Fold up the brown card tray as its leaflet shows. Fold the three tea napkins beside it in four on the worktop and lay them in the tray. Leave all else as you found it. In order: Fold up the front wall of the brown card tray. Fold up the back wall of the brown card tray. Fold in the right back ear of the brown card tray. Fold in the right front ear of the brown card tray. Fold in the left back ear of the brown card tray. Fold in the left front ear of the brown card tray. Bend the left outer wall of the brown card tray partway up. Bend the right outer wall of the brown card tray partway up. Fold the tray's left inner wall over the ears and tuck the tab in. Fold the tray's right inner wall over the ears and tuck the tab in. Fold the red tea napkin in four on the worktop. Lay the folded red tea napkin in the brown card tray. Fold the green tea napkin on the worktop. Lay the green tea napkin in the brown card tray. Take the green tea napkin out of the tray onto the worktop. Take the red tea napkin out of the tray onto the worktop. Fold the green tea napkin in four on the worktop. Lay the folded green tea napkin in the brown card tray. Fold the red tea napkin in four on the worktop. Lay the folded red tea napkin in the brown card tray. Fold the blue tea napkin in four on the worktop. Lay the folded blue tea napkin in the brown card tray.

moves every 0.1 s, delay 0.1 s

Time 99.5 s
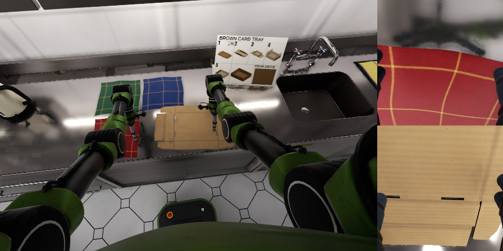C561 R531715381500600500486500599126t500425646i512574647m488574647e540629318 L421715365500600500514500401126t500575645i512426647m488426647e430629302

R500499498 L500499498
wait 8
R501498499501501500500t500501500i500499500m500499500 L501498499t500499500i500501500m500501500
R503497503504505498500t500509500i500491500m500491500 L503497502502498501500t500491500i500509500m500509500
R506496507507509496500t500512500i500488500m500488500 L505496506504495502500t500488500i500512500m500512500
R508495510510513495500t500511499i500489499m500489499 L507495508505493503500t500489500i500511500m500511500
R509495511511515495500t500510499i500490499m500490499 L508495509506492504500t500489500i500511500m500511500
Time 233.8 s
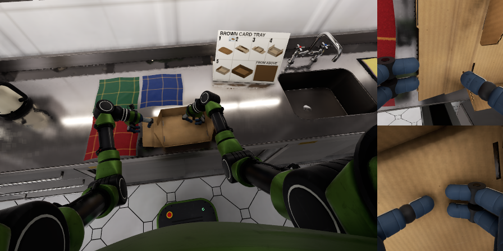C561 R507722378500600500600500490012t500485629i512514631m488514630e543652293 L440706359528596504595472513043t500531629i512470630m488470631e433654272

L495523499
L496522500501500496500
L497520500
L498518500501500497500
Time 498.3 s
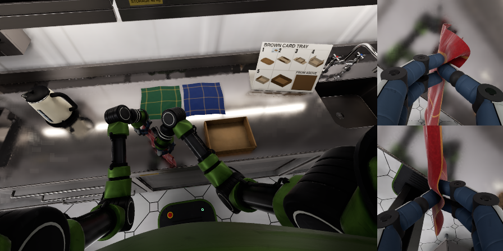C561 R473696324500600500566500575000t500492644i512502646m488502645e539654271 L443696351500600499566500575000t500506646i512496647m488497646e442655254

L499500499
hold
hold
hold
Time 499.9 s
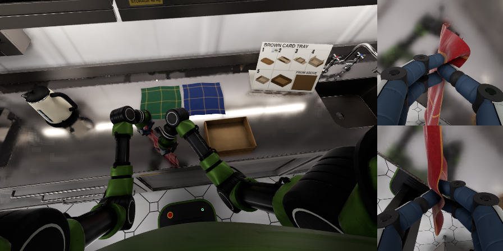C561 R476701327499600499565501576000t500492644i512502646m488502645e540654272 L445701353499600498565502576000t500506646i512496647m488497646e442655255

R512516510 L511515511499500502500
R514517511498500501500 L513516512499500502500
R516518513498500502500 L514517514498500502500
R517519514498500502500 L515518515498500503500
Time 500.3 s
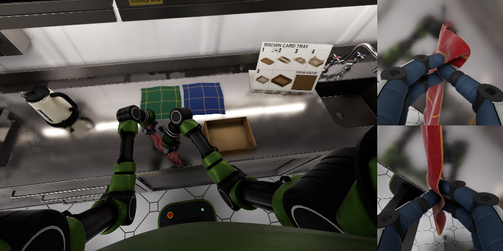C561 R479706330498600497565504576000t500492644i512502646m488502645e540654273 L449706357497600497565504576000t500506646i512496647m488497646e443654258

R518519515497500503500 L516519516498500503500
R518520515497500503500 L517519517498500503500
R519519516497500503500 L517519517497500503500
R519519516497500502500 L517518517497499503500
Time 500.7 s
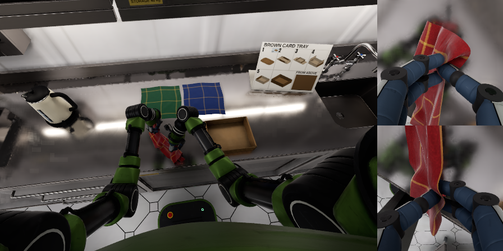C561 R484712335495600494565508576000t500493644i512502646m488502645e541653276 L453712362495600494565508575000t500506646i512496647m488497646e444653264

R519519516497500502500 L517518517497499503500
R518518515497500502500 L517517516497500503500
R517518514497500503500 L516517516497500503500
R517517514497500503500 L516516515497500503500
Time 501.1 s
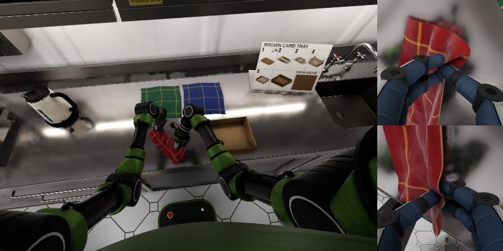C561 R489718340492599490564513575000t500493644i512502646m488502645e541652280 L459718367492599490565513575000t500507646i512496647m488497646e446650272

R517516514497500503500 L514515514497500503500
R516514513497500503500 L514513514498500503500
R515512512497500502500 L513511514498500503500m500521488
R514510511497500502500 L513509513498500503500
